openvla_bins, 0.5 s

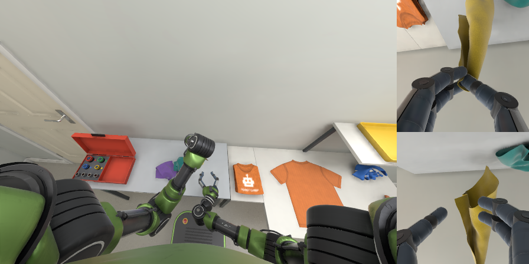R 57 270 838, -10 -62 78, -99 9 -6, 42, tips 0 -31 146, 12 29 147, -12 29 146. L 17 62 721, 30 13 94, -90 -27 33, 0, tips 0 5 145, 12 -3 147, -12 -2 147. Base. Camera 951, 0 -59 -81

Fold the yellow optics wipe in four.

128 128 128 128 128 128 85 128 128 128 128 128 128 128 128 128 128 128 128 128 128 128 0 128 128 128 128 128 128 128 128 128 128 128 128
